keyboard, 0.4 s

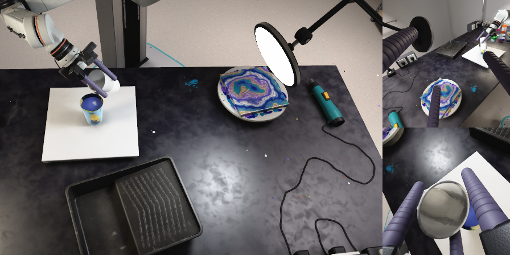R -173 873 744, 70 69 -19, 9 -35 -93, 69. L 353 593 1124, -49 7 -87, -87 -3 49, 116. Camera 1819, 10 81 57, 99 -12 0

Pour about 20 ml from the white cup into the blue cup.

R> d1 w1 x2
